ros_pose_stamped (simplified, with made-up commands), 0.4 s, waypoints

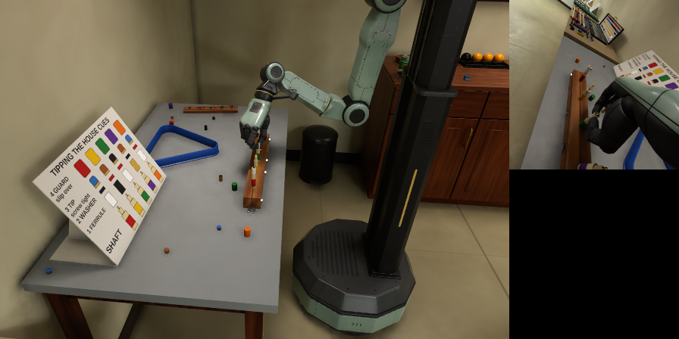R 460 188 102, 1 3 -100, 43 90 3, 1, tips 22 41 128, 25 67 131, 8 54 76, -13 52 68. Base. Camera 346 1323 767, 9 -83 -55, -99 -11 1
pose: {position: {x: 0.4602, y: 0.1878, z: 0.1024}, orientation: {x: 0.220, y: 0.975, z: 0.016, w: 0.002}}
gripper: {position: 0.0009}
thumb: {thumb_x: 0.0224, thumb_y: 0.0408, thumb_z: 0.1284}
index: {index_x: 0.0247, index_y: 0.0675, index_z: 0.1309}
middle: {middle_x: 0.0082, middle_y: 0.0540, middle_z: 0.0760}
ring: {ring_x: -0.0135, ring_y: 0.0521, ring_z: 0.0677}
base: {forward: 0.0000, left: 0.0000, turn_left: 0.000}

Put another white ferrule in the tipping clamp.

pose: {position: {x: 0.4602, y: 0.1878, z: 0.0993}, orientation: {x: 0.214, y: 0.977, z: 0.019, w: 0.003}}
gripper: {position: 0.0000}
thumb: {thumb_x: 0.0232, thumb_y: 0.0454, thumb_z: 0.1267}
index: {index_x: 0.0255, index_y: 0.0624, index_z: 0.1291}
middle: {middle_x: 0.0082, middle_y: 0.0535, middle_z: 0.0767}
ring: {ring_x: -0.0135, ring_y: 0.0522, ring_z: 0.0678}
base: {forward: 0.0000, left: 0.0000, turn_left: 0.001}
